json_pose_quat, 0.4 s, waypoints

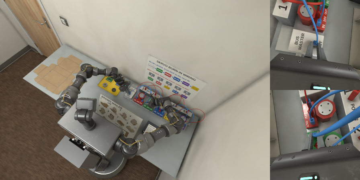R 570 -174 64, 0 55 -84, 100 0 0, 14. L 570 40 70, 0 -59 -81, -100 1 0, 14. Base. Camera -38 -296 1404, 44 20 -88, 51 -86 6
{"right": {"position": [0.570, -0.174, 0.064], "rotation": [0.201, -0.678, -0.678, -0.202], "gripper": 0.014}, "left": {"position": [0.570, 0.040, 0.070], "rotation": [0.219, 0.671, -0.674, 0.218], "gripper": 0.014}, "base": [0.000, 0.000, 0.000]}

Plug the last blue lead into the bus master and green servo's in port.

{"right": {"position": [0.569, -0.174, 0.066], "rotation": [0.200, -0.681, -0.675, -0.203], "gripper": 0.029}, "left": {"position": [0.570, 0.040, 0.071], "rotation": [0.219, 0.670, -0.674, 0.220], "gripper": 0.029}}
